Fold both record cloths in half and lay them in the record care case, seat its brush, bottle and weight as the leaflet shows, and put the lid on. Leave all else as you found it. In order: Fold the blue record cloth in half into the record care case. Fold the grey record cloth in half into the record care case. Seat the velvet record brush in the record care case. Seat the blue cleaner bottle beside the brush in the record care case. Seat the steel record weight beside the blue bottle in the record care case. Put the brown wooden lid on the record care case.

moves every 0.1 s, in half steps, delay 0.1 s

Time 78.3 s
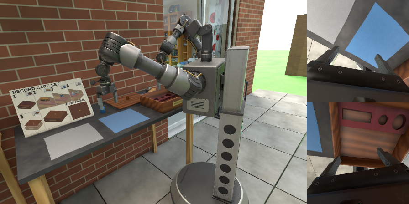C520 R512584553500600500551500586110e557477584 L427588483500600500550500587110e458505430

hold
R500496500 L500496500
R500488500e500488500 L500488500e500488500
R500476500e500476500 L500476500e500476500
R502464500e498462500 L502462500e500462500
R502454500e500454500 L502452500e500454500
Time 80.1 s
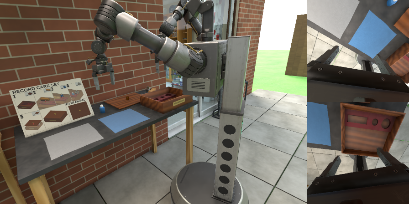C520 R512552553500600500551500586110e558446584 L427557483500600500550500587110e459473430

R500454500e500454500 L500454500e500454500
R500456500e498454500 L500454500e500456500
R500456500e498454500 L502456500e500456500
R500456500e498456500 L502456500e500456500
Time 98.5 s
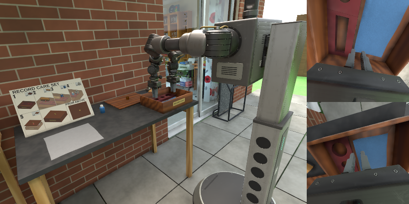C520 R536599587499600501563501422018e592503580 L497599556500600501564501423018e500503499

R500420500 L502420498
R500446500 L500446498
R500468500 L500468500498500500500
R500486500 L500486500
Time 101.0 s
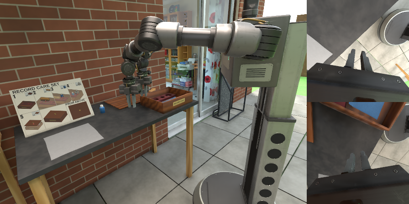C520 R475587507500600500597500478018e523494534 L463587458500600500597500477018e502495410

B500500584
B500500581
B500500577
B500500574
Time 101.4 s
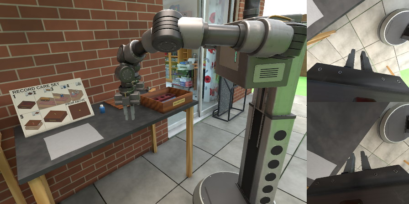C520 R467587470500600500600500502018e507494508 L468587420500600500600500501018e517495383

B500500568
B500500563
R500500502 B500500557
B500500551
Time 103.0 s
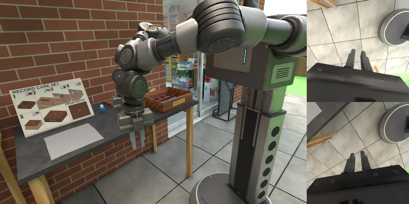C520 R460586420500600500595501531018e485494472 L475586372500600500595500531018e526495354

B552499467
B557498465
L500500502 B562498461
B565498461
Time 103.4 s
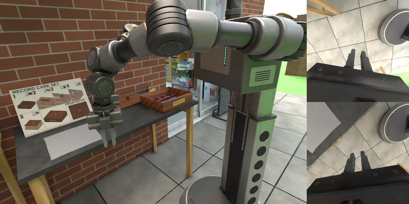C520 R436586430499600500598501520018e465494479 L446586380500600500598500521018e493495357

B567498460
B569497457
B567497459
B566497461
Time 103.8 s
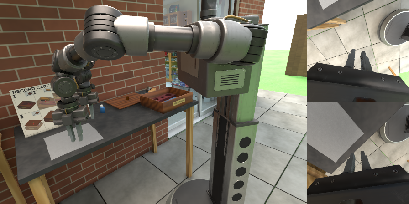C520 R406587443500600500600501508018e442494489 L410587393500600500600500509018e455495364

B563498462
B560498464
B556498466
B551498469
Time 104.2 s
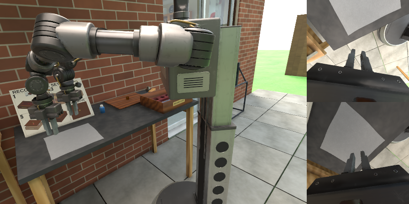C520 R381587458500600500600500497018e422494500 L379587409500600500600500498018e422495374

B545499473
B537499478
L504498497 B531499481
R505496495 L503498495 B523499486
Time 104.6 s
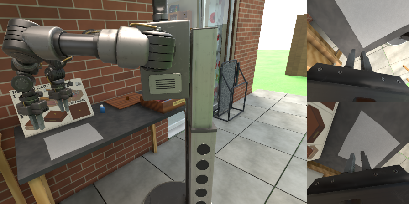C520 R365587471500600500599500489018e410494508 L359587422500600500599500490018e400495383

R504498497 L504498497 B514500493
hold
hold
hold
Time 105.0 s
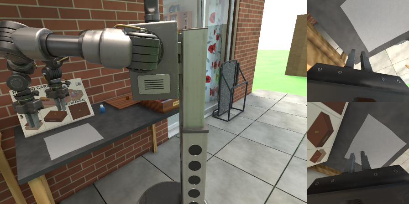C520 R360587474500600500599500487018e407494509 L354587425500600500599500488018e396495385

hold
hold
hold
hold
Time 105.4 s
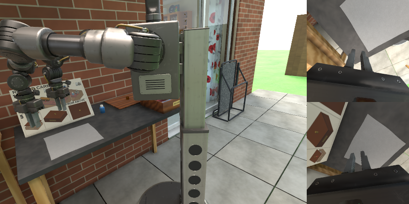C520 R361587474499600500599501487018e407494510 L354587425500600500599500488018e396495385

hold
R516498500500508500509 L503498504500508500510
R532498499500518500519 L501498508500518500520
R561498499500534500500 L503498518500536500500
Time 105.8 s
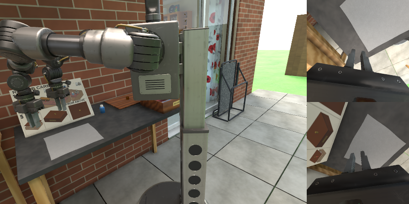C520 R363587474499600500599501484024e407494512 L355586425500600500599500485022e396495385

R584498496500550498509 L506498527500550500511
R609498488500564498500 L509498537500564500500
R619500485500572500500e508492543 L512502543500572500500
R613512482500568500500e504500528 L513514545500568500500
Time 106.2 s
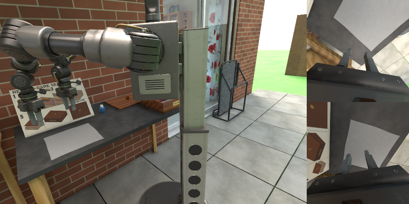C520 R380586473500600500587500451040e409494522 L356586431500600500587500451040e397493391

R594528482500558498500e499516510 L512530541500558500500
R566554484500542498500 L509554531500540500500
R541574488500526498500 L507574521500526500500e497560519
R517584493500512498500 L503582510500512500500e496570513
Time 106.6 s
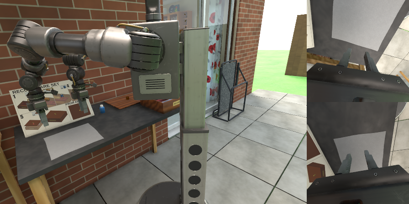C520 R396593470499600500565501424040e408500523 L358593438500600500565500424040e398499398

R506578497 L500578502e497566510
R502562500 L500562500e501554508
R502540500 L502540500e501540504
R502518500 L502518500
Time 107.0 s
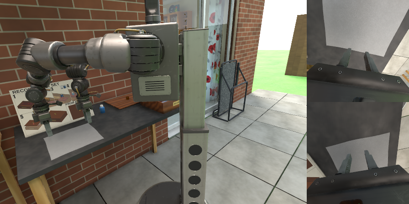C520 R397607469500600500563500422040e407510522 L358607438500600500562499422040e398510400

R500506500
hold
hold
hold
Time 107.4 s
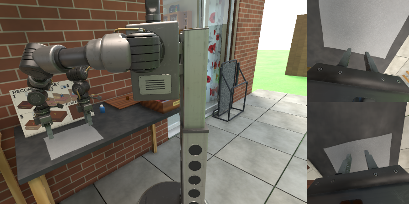C520 R397609469500600500563500422040e407510522 L358609438500600500563500422040e398511400

R500510500 L500510502
R500522500 L500522502
R500542500 L498542502502500500500
R498554500 L496554501
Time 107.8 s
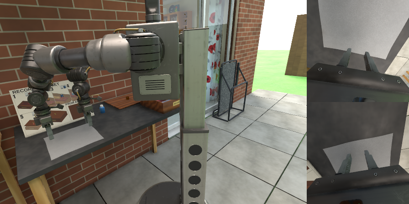C520 R397612469500600500563500422040e407513521 L358612439500600500563500422040e398514401

R498554500 L498554498e508552513
R498544500 L500546500e510546513
R500530500 L500530500
R500518500 L502518500
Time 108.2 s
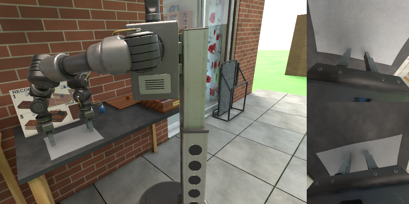C520 R397621469500600500563500422040e408520520 L358621439500600500563500422040e400523404

R500508500 L500506500
hold
hold
R500504500500500500490 L500504500500500500490
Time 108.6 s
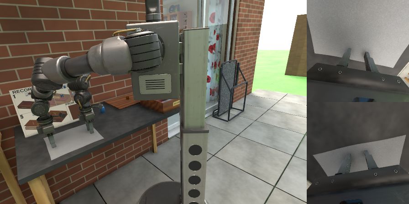C520 R397622469500600500563500422040e408520519 L358622439500600500563500422040e400523404

R500506500500500500490 L500506500500500500490
R500506500500500500490 L500506500500500500490
R500506502500500500490 L500506500500500500490
R498506502500500500490 L500506502500500500490
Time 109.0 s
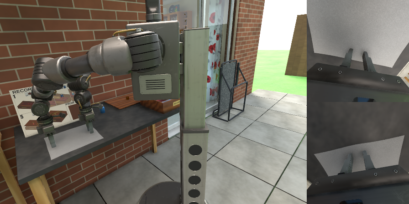C520 R397622469500600500563500422021e408520519 L358622438500600500563500422030e400523404

R498506502500500500490 L500506500500500500490
R498506502500500500490
R500506502500500500494 L500506500502500500490
R500506502500500500494 L500506500502500500490
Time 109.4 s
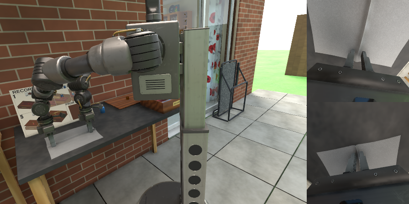C520 R397622469500600500563500422003e408520520 L358622438499600500563500422021e400523404

L498506500500500500490
L498506502500500500492
L498506502500500500494
hold
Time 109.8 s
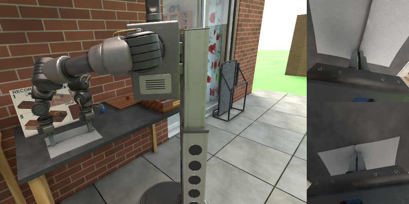C520 R397622469499600500563500422002e408520520 L358622438500600500563500422002e400523404

hold
hold
R500494502 L500494502
R500478502 L500478502
R498450500 L498450500
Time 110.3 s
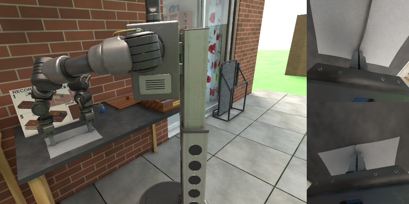C520 R397621470500600500563500422002e408519520 L358621439500600500563500422002e400522403

R500424500 L500424498
R502400500 L502400500
R502388502 L502388500
R500382500e504408512 L500382500
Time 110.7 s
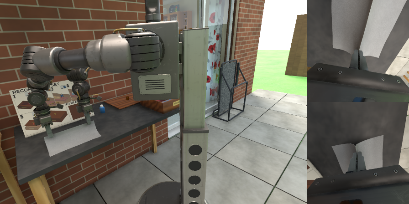C520 R397604470499600500563500422002e408507523 L358604439499600500563501422002e397509398

R500382500e508404503 L500382500
R500382500e514390500 L500382500
R502384502e520392501 L502384500500498498500
R501396506502496498500 L508394499500494498500
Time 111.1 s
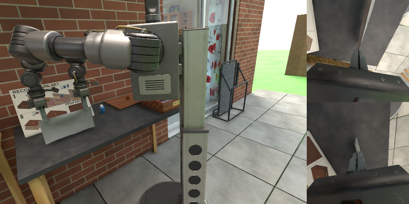C520 R397581470499600500563500422002e410487524 L358581439499600500563501422002e398493395

R504416512500488498500 L518414497500488498500e510436488
R503442520500480498500 L527440494500480500500e509442476
R502464528500472498500 L535464493500472500500e508450469
R503482534502466500500 L547484493500466498500e503470467
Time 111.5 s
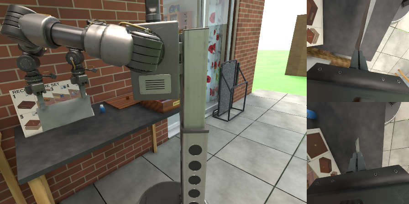C520 R397568473500600500571500430002e414477528 L362568438499600500572501430002e400482391

R503494536502462500500 L555494492500462498500e499486466
R501500534500460500500 L558500494500460498500e499492464
R499502535500460498500 L560500495500458500500e499492468
R499500533500460500500 L561500499500460500500e502486475
